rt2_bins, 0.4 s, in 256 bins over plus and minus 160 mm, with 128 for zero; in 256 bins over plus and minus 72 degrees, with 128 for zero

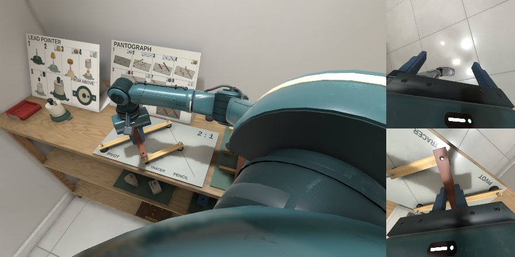R 518 -251 915, 0 0 -100, 39 92 0, 21. L 200 254 547, -31 47 -82, 92 -6 -38, 110. Base. Head -48 46. Camera 82 -60 1427, 46 -52 -72, -75 -66 0

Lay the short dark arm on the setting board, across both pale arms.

0 128 126 122 128 128 127 255 128 128 128 128 128 128 0 128 128 128 128 128
